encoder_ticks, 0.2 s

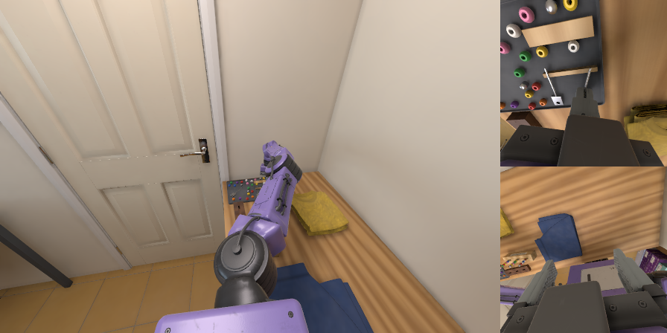R joints 148 2 83 62 88 145 -170, 355 48 496, 0 0 -100, 0 -100 0, 94. L joints 106 56 -60 40 77 -99 18, 233 785 44, -5 -19 -98, 96 -28 0, 2. Torso joints 699. Base. Head 84 33. Camera 59 90 636, 9 83 -55, 99 -10 0
3735,2072,2993,2758,3047,3700,113,94,3254,2691,1361,2507,2930,920,2248,2,699,0,0,2048,3004,2424

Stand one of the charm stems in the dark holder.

3736,2072,2993,2757,3047,3701,112,94,3347,2545,1215,2763,2941,1048,2009,0,699,0,0,2048,3003,2424
